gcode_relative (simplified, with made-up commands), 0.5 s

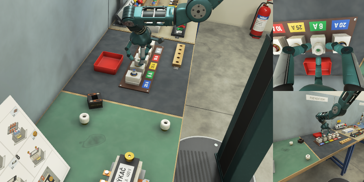R 456 -141 80, 0 -3 -100, 71 70 -2, 48, tips 0 -32 152, 28 16 153, -28 16 152. Base. Camera 489 932 749, -3 -78 -62, -100 -3 8

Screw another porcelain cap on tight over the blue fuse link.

G91 G1 X-19.9 Y65.9 Z23.6 A0.2 B0.7 C25.0 S48.2
